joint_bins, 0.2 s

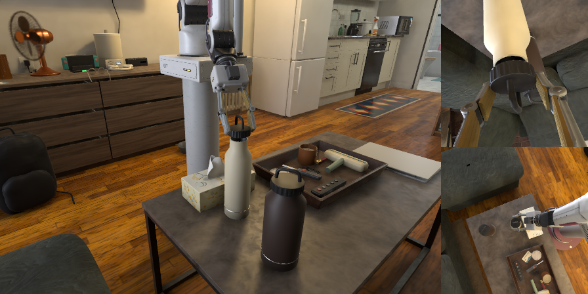R joints -68 49 127 0 -36 0, 234 521 294, 24 59 -77, -93 38 0, 62. Camera 726 1049 538, -58 -72 -39, -78 63 0

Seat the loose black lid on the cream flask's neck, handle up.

128 132 126 128 125 128 93
